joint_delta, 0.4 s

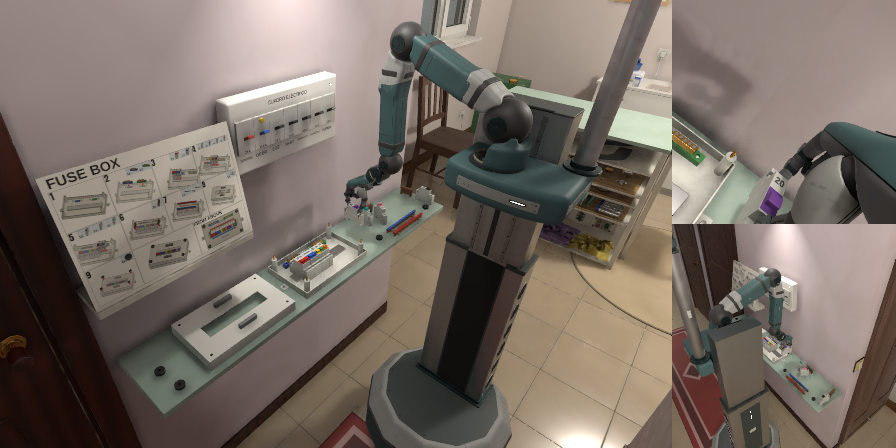R joints 92 60 124 -43 2, 48 -445 150, 4 -3 -100, -6 -100 3, 24, tips 15 19 124, 16 73 126, 6 44 66. Torso joints 888. Base. Camera 1066 349 936, -63 -54 -56, -67 75 3

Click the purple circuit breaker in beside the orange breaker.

R495501499502503485t502523494i502476494m500500498 B511500500
